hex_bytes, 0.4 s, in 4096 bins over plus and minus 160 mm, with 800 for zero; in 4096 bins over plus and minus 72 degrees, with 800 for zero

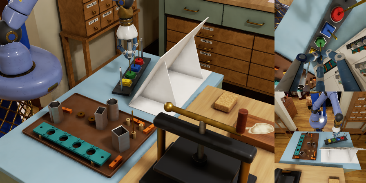R -62 735 1366, 2 100 -1, 95 -3 -31, 1, tips 0 -6 146, 9 5 146, -7 4 146. Base. Camera 1660, -2 56 83, 100 3 0

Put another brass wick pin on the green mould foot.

800800800800800800EDF8007AF80B8488288057C382C804800800800
